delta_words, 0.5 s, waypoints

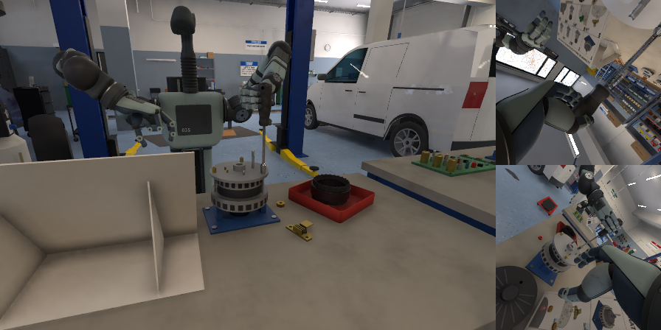R -223 142 602, 21 98 4, 96 -22 20, 53, tips 13 7 104, 20 72 105, 6 72 106, -8 34 55. L 40 55 621, 47 0 -88, 88 1 47, 24, tips 13 -20 104, 19 -56 105, 4 -57 105, -10 -59 102. Base. Camera 384, 0 33 95, 100 -1 0

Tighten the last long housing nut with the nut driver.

R right 0 open 1t500500500i500500500m500500500r500500499 L up 3 cw 15 close 16t505455474i497527488m500516494r500508498 B500500500
